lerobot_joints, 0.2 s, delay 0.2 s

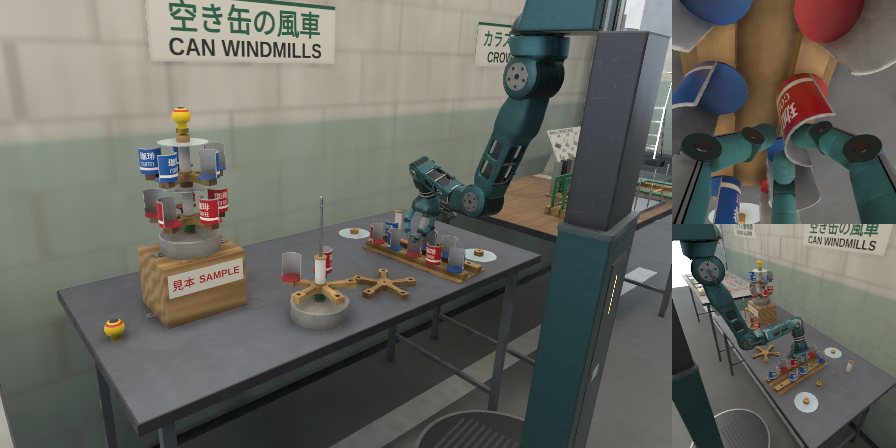R joints 18 13 92 -27 -99 -88, 454 -142 80, 21 16 -96, 37 90 23, 15, tips 0 -16 153, 14 8 153, -13 8 152. Torso joints 716. Base. Camera -387 1195 643, 63 -71 -32, -74 -67 2
{"j1.pos": 18.3, "j2.pos": 12.6, "j3.pos": 92.3, "j4.pos": -27.5, "j5.pos": -99.3, "j6.pos": -88.0, "grip.pos": 10, "thumb_x.pos": 0.0, "thumb_y.pos": -16.2, "thumb_z.pos": 152.7, "index_x.pos": 13.5, "index_y.pos": 7.8, "index_z.pos": 152.5, "middle_x.pos": -13.4, "middle_y.pos": 7.7, "middle_z.pos": 152.3, "t1.pos": 716.5, "forward.pos": 0.0, "left.pos": 0.0, "turn_left.pos": 0.0}

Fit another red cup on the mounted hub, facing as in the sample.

{"j1.pos": 18.2, "j2.pos": 12.4, "j3.pos": 92.1, "j4.pos": -27.5, "j5.pos": -99.0, "j6.pos": -87.9, "grip.pos": 4, "thumb_x.pos": 0.0, "thumb_y.pos": -11.2, "thumb_z.pos": 152.7, "index_x.pos": 9.5, "index_y.pos": 4.8, "index_z.pos": 152.5, "middle_x.pos": -9.4, "middle_y.pos": 5.7, "middle_z.pos": 152.3, "t1.pos": 716.5, "forward.pos": 0.0, "left.pos": 0.0, "turn_left.pos": 0.0}
